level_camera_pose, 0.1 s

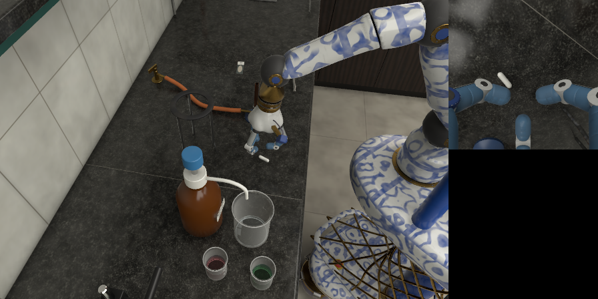R 80 742 623, -10 99 -6, -98 -9 17, 32, tips 0 -24 132, 21 12 133, -21 12 133. Camera 828, -2 77 64, 100 3 0
R520686406490599494402491517032t500500500i500500500m500500500

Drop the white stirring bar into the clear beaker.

R525694411500600499401500511032m499500500
